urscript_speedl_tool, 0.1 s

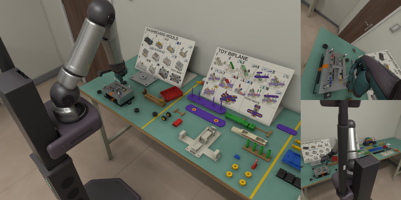R -233 805 1185, 14 98 13, -30 -9 95, 0, tips 18 36 106, 20 52 108, 7 45 65, -10 41 58, -22 41 53. Base. Camera 941, -5 63 78, 100 8 0

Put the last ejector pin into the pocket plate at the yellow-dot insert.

speedl(in_tool([0.000, 0.000, 0.000, 0.00, 0.00, 0.00]), a=5)
rq_move(254)
set_thumb([0.000, 0.000, 0.000])
set_index([0.000, 0.000, 0.000])
set_middle([0.000, 0.000, 0.000])
set_ring([0.000, 0.000, 0.000])
set_little([0.000, 0.000, 0.000])
set_base([0.000, 0.000, 0.00])
